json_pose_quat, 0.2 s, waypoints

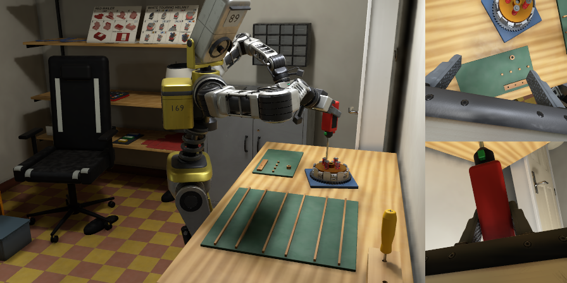R 479 -132 265, 75 44 -49, -51 86 0, 42. L 393 75 224, 27 -35 -90, -79 -61 0, 110. Base. Camera -70 -1602 640, 8 95 -30, 100 -9 -1
{"right": {"position": [0.479, -0.132, 0.265], "rotation": [0.485, -0.228, 0.834, 0.134], "gripper": 0.042}, "left": {"position": [0.393, 0.075, 0.224], "rotation": [0.099, 0.876, -0.427, 0.201], "gripper": 0.110}, "base": [0.000, 0.000, 0.000]}

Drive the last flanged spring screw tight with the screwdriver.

{"right": {"position": [0.481, -0.132, 0.262], "gripper": 0.025}}
